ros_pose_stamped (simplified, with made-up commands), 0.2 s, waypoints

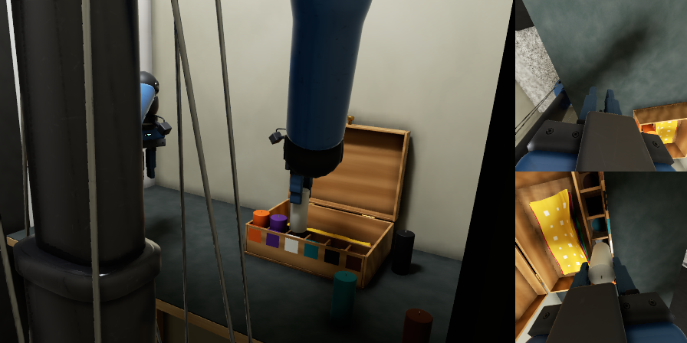R 494 -13 183, 0 0 -100, -100 0 0, 43. L 354 366 203, 0 0 -100, 92 -39 0, 18. Base. Camera -446 -421 527, 84 47 -27, 50 -86 4
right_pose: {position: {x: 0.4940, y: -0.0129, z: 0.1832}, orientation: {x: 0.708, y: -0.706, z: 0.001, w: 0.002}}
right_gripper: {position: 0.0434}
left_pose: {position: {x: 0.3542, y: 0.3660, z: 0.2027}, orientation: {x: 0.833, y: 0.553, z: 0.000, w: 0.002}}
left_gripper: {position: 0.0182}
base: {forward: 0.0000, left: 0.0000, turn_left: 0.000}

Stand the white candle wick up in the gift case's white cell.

right_pose: {position: {x: 0.4936, y: -0.0125, z: 0.1743}, orientation: {x: 0.708, y: -0.706, z: -0.002, w: 0.002}}
right_gripper: {position: 0.0342}
left_pose: {position: {x: 0.3544, y: 0.3654, z: 0.2025}, orientation: {x: 0.833, y: 0.553, z: 0.000, w: 0.002}}
base: {forward: -0.0001, left: -0.0005, turn_left: 0.000}
